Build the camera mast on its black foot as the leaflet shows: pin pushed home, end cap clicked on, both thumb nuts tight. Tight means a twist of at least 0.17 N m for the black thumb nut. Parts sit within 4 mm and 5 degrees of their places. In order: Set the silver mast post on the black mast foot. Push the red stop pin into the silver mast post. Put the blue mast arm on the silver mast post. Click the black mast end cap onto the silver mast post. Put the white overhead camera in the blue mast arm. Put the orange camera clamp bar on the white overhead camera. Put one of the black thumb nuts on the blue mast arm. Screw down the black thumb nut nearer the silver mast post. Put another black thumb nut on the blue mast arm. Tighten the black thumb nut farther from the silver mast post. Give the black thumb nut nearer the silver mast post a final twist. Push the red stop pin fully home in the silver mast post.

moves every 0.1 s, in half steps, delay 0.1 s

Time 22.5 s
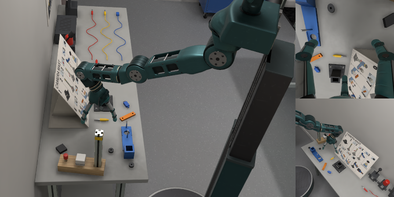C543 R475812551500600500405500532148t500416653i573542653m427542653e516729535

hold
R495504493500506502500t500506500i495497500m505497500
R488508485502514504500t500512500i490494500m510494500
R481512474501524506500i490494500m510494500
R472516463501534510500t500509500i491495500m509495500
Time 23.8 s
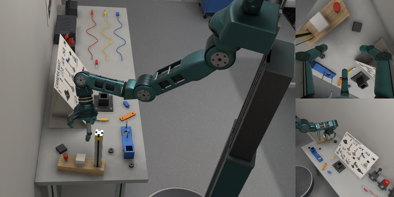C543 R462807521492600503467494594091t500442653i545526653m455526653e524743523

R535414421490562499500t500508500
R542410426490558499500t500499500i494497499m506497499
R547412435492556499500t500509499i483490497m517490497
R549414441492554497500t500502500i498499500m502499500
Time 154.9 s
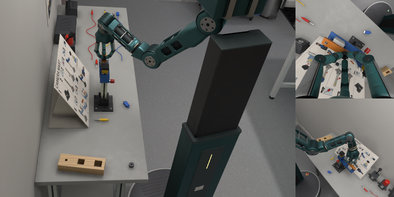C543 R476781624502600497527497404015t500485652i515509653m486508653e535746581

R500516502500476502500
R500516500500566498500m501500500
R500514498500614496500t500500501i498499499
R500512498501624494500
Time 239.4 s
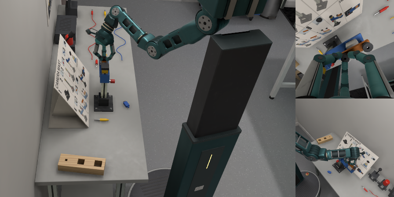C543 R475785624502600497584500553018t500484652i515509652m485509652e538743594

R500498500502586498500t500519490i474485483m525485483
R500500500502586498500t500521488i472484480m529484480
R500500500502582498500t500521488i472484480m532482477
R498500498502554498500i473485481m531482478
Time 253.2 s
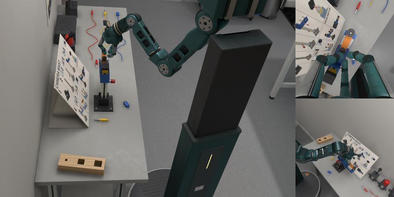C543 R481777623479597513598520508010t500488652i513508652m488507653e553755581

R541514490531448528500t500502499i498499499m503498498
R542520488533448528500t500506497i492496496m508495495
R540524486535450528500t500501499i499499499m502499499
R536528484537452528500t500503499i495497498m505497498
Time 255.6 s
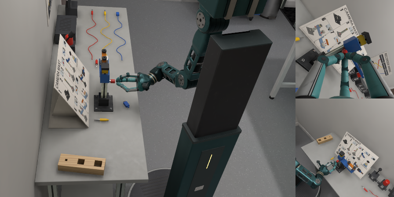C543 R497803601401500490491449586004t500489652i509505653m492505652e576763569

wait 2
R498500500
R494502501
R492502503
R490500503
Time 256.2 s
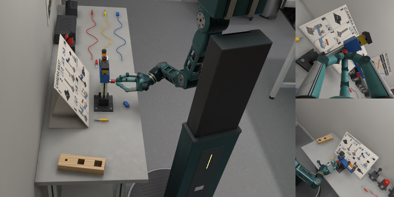C543 R496803601401500490491450586004t500489652i509505653m492505652e576763569

R488500501
R488500499
R488500499
R484500498
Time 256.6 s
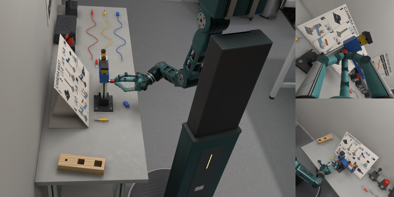C543 R494803601401500490491450586004t500489652i509505653m491505652e575762570

R482502498
R484502498
Ri499499499
R498500500
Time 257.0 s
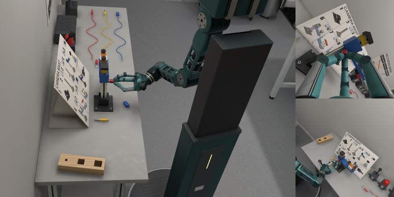C543 R493803601401500490491450586005t500490652i510506653m491505652e575762571

Ri498499499
hold
hold
hold
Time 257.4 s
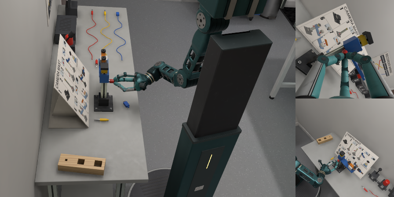C543 R493803601401500490491449586005t500490652i510506653m491505653e575762571

hold
R508502499t500494501i502501499m496502500
R526500501t500487501i508505499m490506500
R544496503t500483500i514508499m485508499
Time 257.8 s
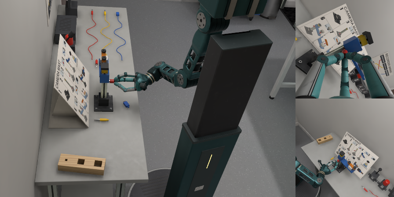C543 R495803601401500490491450586008t500487653i510506652m490506653e575762570

R556490506500502500500t500483500i517510501m484509500
R554488506t500484499i517510501m484509500
R544486505t500484500i517510501m484509501
R530486503t500483500i516509500m484509500
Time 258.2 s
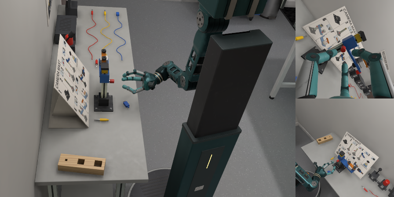C543 R505801602400500491492450586050t500466653i528516653m472516652e578763567

R518490500t500483500i515509500m484509500
R510494501500498500500
R504498500
hold
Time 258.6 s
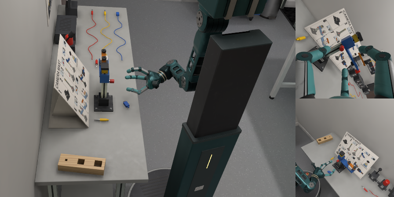C543 R509799603401500490491450586087t500448653i544526653m455526653e579763565

hold
hold
hold
hold
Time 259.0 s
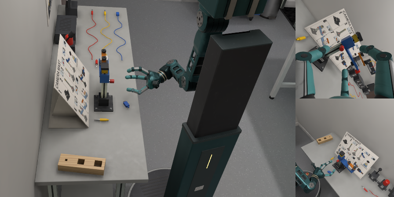C543 R509800602401500490491450586089t500447652i546526653m454527652e579763565

hold
hold
hold
hold
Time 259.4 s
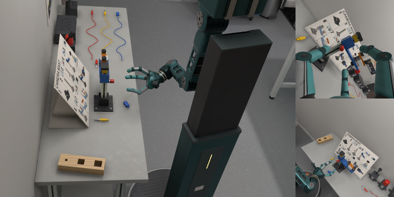C543 R509800603401500490491450586089t500447652i546526653m454527652e579763565

done
